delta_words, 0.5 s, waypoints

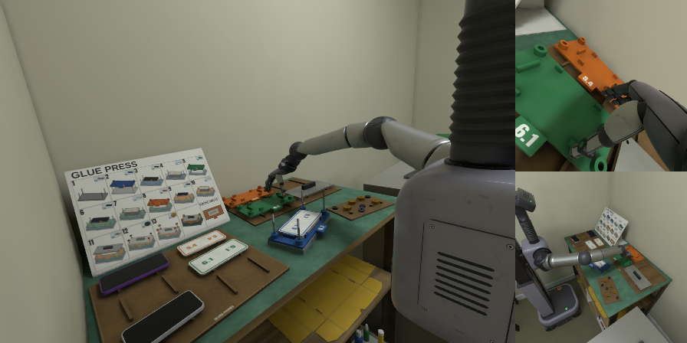R 39 311 896, -15 98 -10, -65 -3 76, 81, tips 12 -12 102, 17 91 103, 3 91 105, -11 91 101. Base. Camera 366, -2 24 97, 100 10 0

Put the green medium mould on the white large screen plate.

R down 24 away 1 tipaway 0t500500500i500500500r500500500 B500500500
